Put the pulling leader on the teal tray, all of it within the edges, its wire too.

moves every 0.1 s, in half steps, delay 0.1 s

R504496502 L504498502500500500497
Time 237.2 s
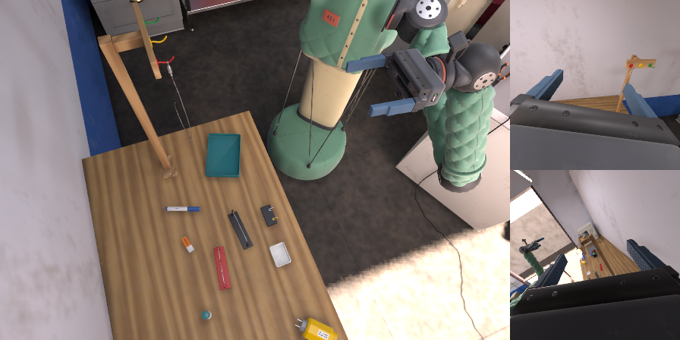C566 R392612490510507401403525492110e418728562 L553619341402507482484519597110e669724346

L496500505
L484506512500498500491
L462516526
L442524539501496502492
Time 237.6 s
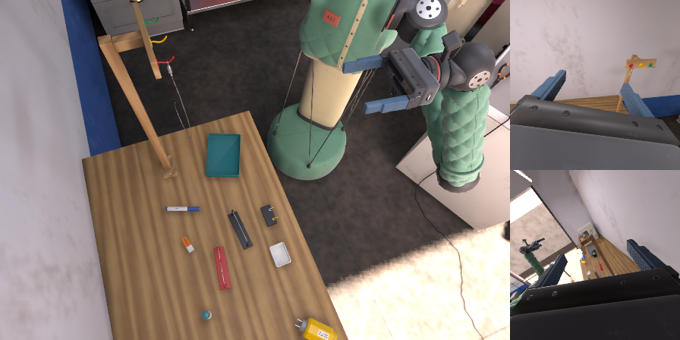C566 R392612490510507401403525492110e418728562 L550621342402507481483519597101e668724346

L427530546501494502500
L417536550501494502492
L417536553
L419534552501496502493
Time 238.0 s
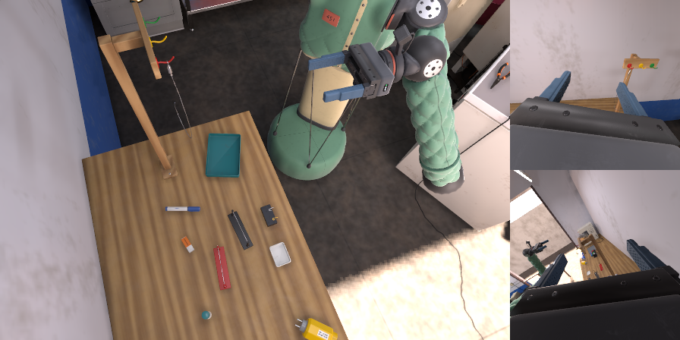C566 R391613490510507401403525492110e418728562 L533628352403507478480518596085e658727346

L419534552501494502500
L417536553501494502492
L419536552501494502500
L417536553501494502493
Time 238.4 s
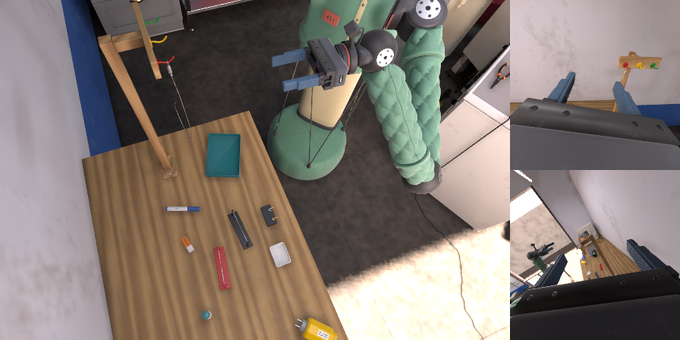C566 R392612490510507401403525492110e418727562 L516636363403506475476517596070e643730347

R506496501 L417534553500494500500
L417534553500494500492
L419534552501494502500
L419536552501494502494
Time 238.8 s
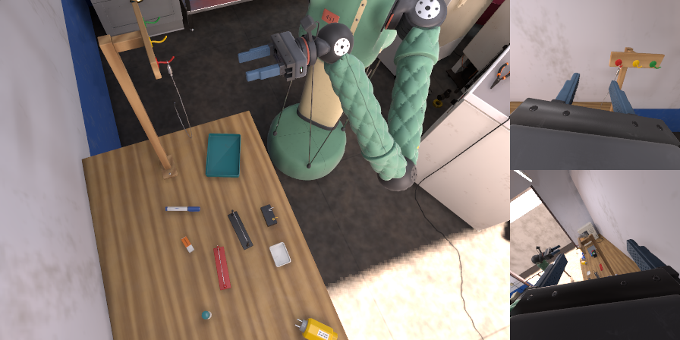C566 R392612490510507401403525492110e418727562 L497644374405506470472516595055e625734350

L418534547
L417532543501496502496
L423526531501496502500
L427522523
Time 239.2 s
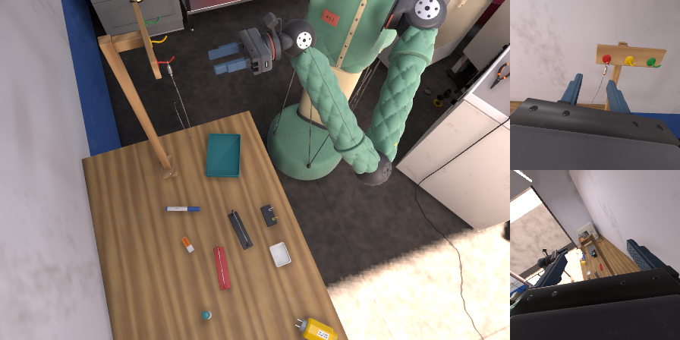C566 R392612490510507401403525492110e418727562 L479651383406506467469515594045e608738357

L440514513500498500500
L460508507
L481502504
hold
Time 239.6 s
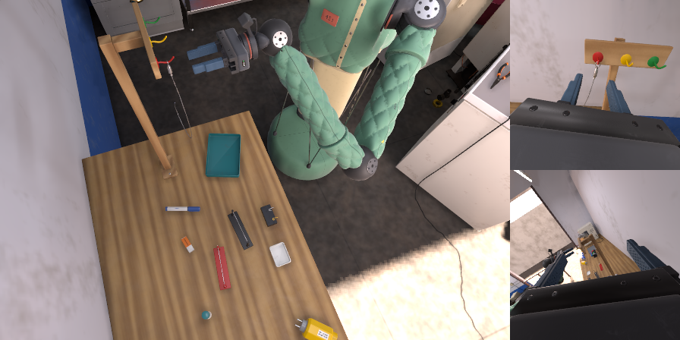C566 R392613490510507401403525492110e418727562 L467654386406506466467515593045e599739362

L503496500
hold
hold
hold
L504496502
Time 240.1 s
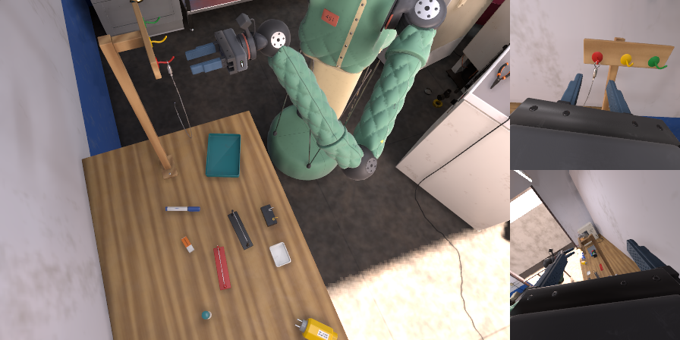C566 R392612490510507401403525492110e418727562 L467655386406506466467515593045e598739362

R504496502 L507494502
hold
L507494502
hold
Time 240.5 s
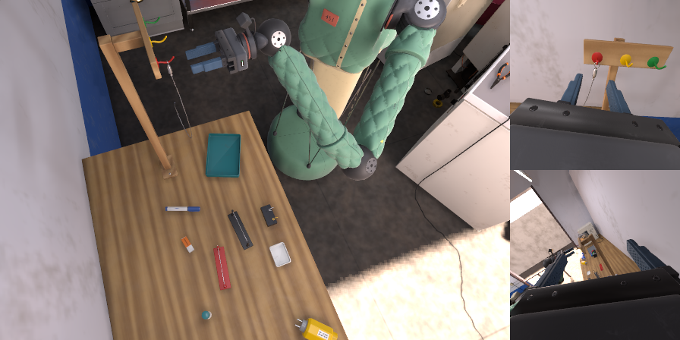C566 R392612490510507401403525492110e418727562 L467654386406506466467515593045e598739362

hold
L492500496498500501495
L480502490498500501487
L468504487
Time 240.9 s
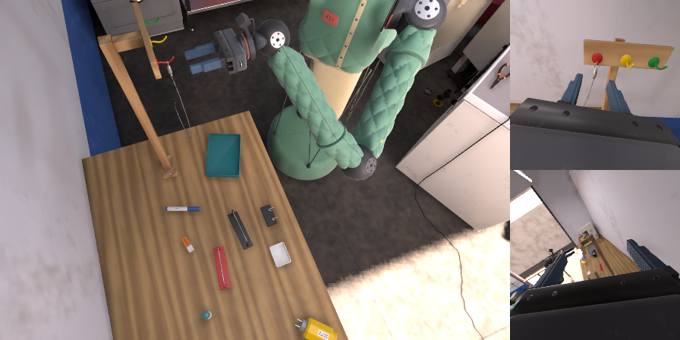C566 R392612490510507401403525492110e418727562 L466655385406505466467516593043e598739362

L459504486501498502494
L462504486
L468502487500500500497
L478498491
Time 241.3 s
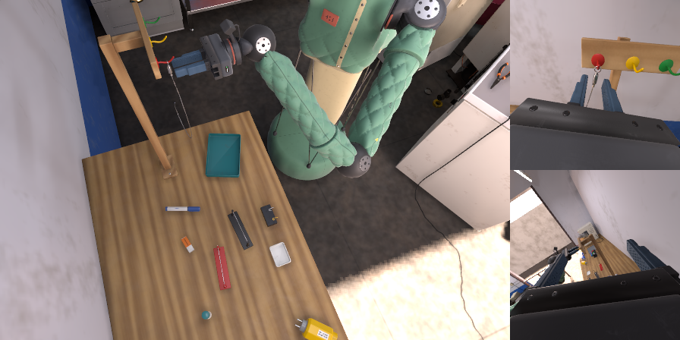C566 R391613490510507401403525492110e418727562 L457656382406505466467515593024e593739364

L486496495
hold
R506496501 L500496500
hold
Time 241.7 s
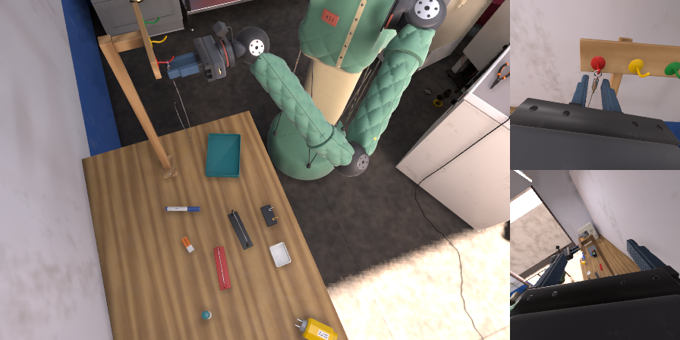C566 R392612490510507401403525492110e418727562 L454656381406505466467515593024e591738365

L503498500500500500476
hold
hold
R504496502
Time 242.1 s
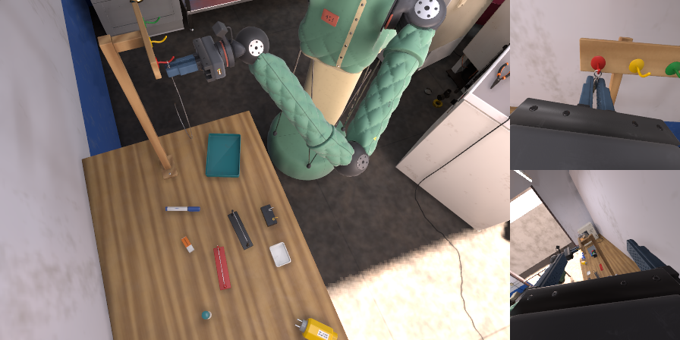C566 R392612490510507401403525492110e418727562 L453656381406505466467515593008e591738365

hold
hold
hold
hold
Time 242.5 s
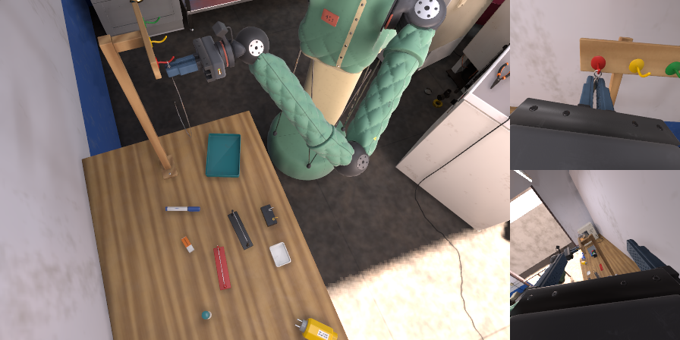C566 R392612490510507401403525492110e418727562 L453656381406505466467516593008e591738365

hold
hold
hold
hold
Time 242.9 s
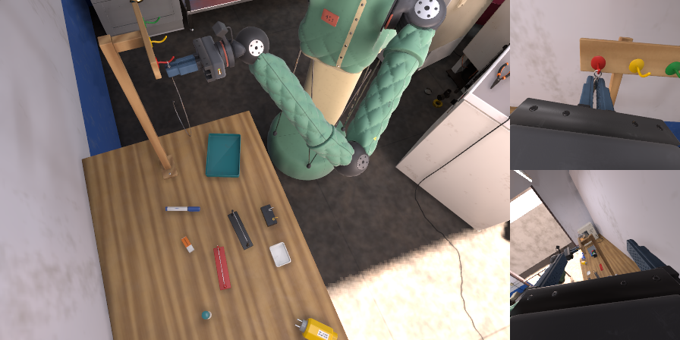C566 R392612490510507401403525492110e418727562 L453656381406505466467516593008e591738365

hold
hold
hold
L506494501
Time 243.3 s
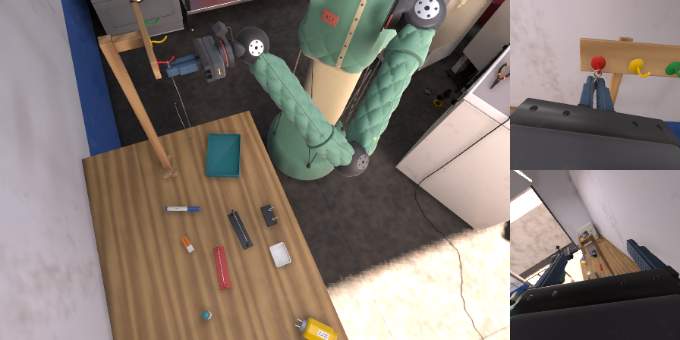C566 R392612490510507401403525492110e418727562 L453656381406505466467516593008e591738365

L507494502502500496500
L511494504504498492500
L512492506505498486500
L516490508507498482500
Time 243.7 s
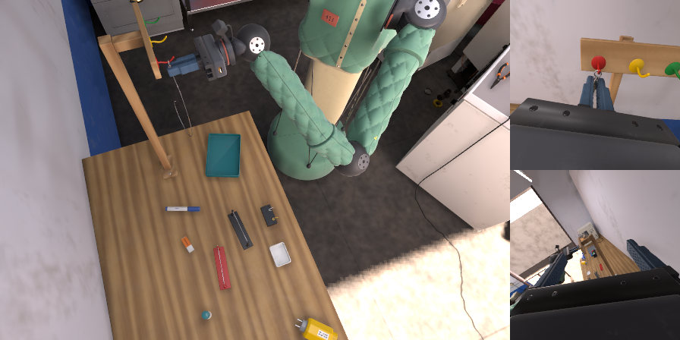C566 R392612490510507401403525492110e418727562 L454656381407509465467515593008e591736364

L519488508509496478500
L520490507509496476500
L520486507509496476500
L522486506509496476500
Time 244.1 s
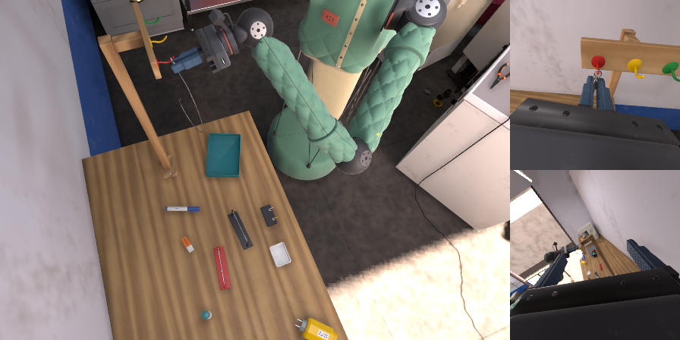C566 R392612490510507401403525492110e418727562 L457655382410526464467515593008e590728362

L523484507507496477500
L524484509507496477500
L528484511509496478500
L535490513509494478500
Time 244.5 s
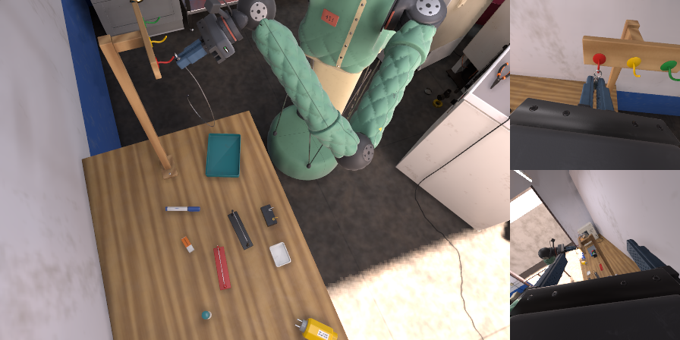C566 R392612490510507401403525492110e418727562 L462652384417542464467516593008e587717361

L541498514510492480500
L545516513512488483500e507472492
L547534509512484486500e527470482
L542556503513480490500e542470476
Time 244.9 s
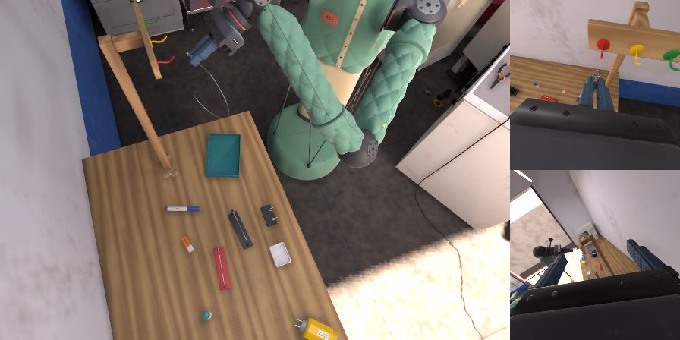C566 R392613490510507401403525492110e418727562 L470654386426556462462513592008e588710360

L534574499514476492500e546472475
L525592496516474491500e546482478
L515600494516474491500e534484485
L511606492514474492500e523502490
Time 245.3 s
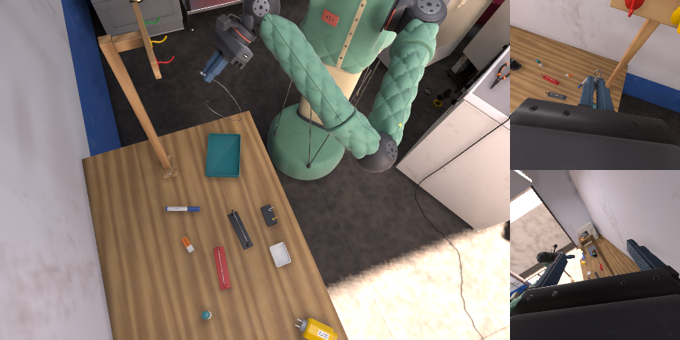C566 R392612490510507401403525492110e418727563 L475671386437564456448507585008e598704354

L510610490514476492500e521506492
L503600488515478494500e510516497
L500598487514478495500
L492602486511482494500
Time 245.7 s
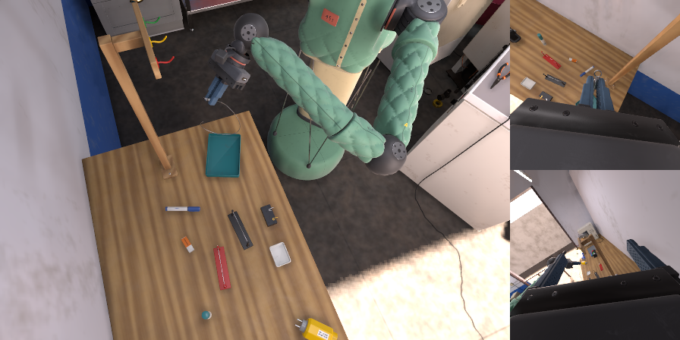C566 R392612490510507401403525492110e418727562 L476694383449572453434502575008e604704351

L486596485508484494500e486530508
L484592485506486495500e491506504
L484590482508486497500e492522506
L486580485506488498500e484538512
